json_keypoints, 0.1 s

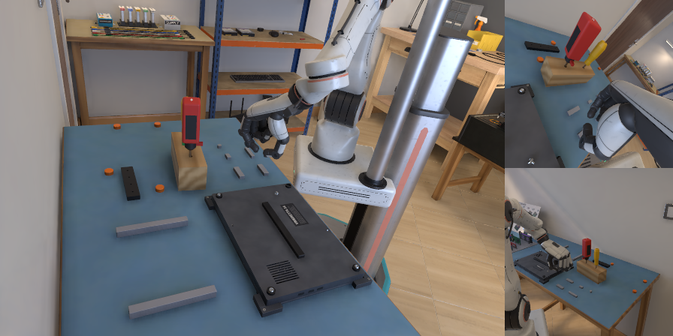R 302 306 877, -6 -7 -100, 86 -51 -1, 4, tips 24 48 155, 25 85 157, 9 61 105, -14 57 94, -30 55 85. Base. Camera 294 1148 1345, 3 -85 -52, -99 -11 13
{"arm": {"points": [308.8, 314.8, 997.0, 291.7, 312.1, 877.6, 312.4, 299.8, 877.3], "thumb": [24.2, 47.8, 154.9], "index": [25.5, 84.9, 156.9], "middle": [9.0, 61.4, 104.7], "ring": [-13.8, 57.2, 93.6], "little": [-30.1, 55.4, 84.6]}, "base": [0.0, 0.0, 0.000]}

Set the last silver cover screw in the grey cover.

{"arm": {"points": [325.0, 306.9, 981.9, 312.2, 309.8, 862.1, 334.7, 302.4, 861.8], "thumb": [24.2, 47.5, 154.9], "index": [25.5, 84.6, 156.7], "middle": [8.9, 61.5, 105.0], "ring": [-13.9, 57.3, 92.9], "little": [-30.5, 55.2, 84.7]}, "base": [-0.1, 0.2, 0.000]}
